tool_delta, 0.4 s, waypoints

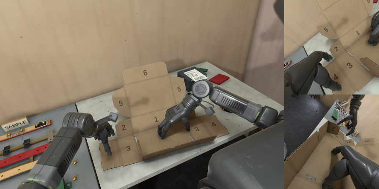R 77 644 609, -5 100 1, -97 -5 -22, 96, tips 11 -13 121, 24 105 124, 6 107 125, -10 40 66, -21 39 60. L -185 607 544, 21 98 -6, 8 -8 -99, 89, tips 15 5 125, 24 -99 125, 6 -99 125, -10 -40 66, -21 -39 60. Base. Camera 658, -6 58 81, 100 10 0

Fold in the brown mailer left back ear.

R502495516498502500493t502507502i500501500m501497501r500500500l500500500 L484451516491501496499t500500500i500501500m500501500r500500500l500500500 B500500500
